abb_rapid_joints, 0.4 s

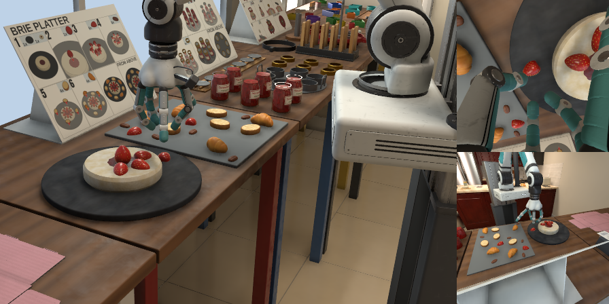R joints 2 24 117 0 39 0, 525 -15 964, 0 0 -100, 100 -3 0, 34, tips 0 -25 147, 111 -36 131, 15 20 147, -15 20 147, -113 -36 129. Torso joints 733. Camera 211 1123 1413, 13 -91 -40, -99 -16 4
MoveAbsJ [1.9,24.1,117.1,-0.2,38.6,0.1], vmax, fine, tool0;
g_MoveTo 34.3;
Set_thumb [0.0,-25.2,146.7];
Set_index [111.3,-36.1,130.6];
Set_middle [14.7,20.4,146.5];
Set_ring [-14.7,20.5,147.0];
Set_little [-112.6,-36.4,128.8];
Set_torso [733.4];

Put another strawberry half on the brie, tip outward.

MoveAbsJ [2.2,30.2,117.2,0.3,32.8,-0.2], vmax, fine, tool0;
Set_thumb [0.0,-25.7,146.9];
Set_index [113.3,-36.7,129.5];
Set_middle [14.8,20.7,146.9];
Set_ring [-14.7,20.7,147.0];
Set_little [-112.6,-36.5,128.7];
